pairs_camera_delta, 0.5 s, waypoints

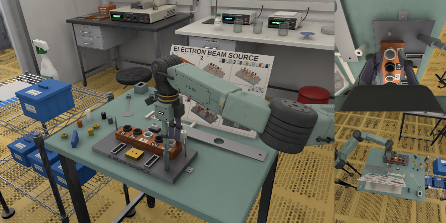R 11 91 915, 5 87 49, -54 43 -72, 40. Base. Camera 595, -5 -87 -49

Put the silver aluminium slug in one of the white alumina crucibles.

position x=-1 y=-19 z=-11 rotation rx=+0.1 ry=+0.1 rz=-0.1 grip=+1
